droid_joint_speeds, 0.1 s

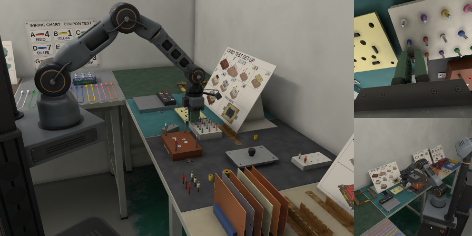R joints 26 47 89 0 43 0, 520 -225 45, 0 0 -100, -45 -90 -1, 10. Torso joints 523. Base. Camera -334 -1030 557, 63 67 -40, 73 -69 -1

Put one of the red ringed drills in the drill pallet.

[0.00, 0.00, 0.00, 0.00, 0.00, 0.00, 1.00, 0.000, 0.000, 0.000, 0.00]
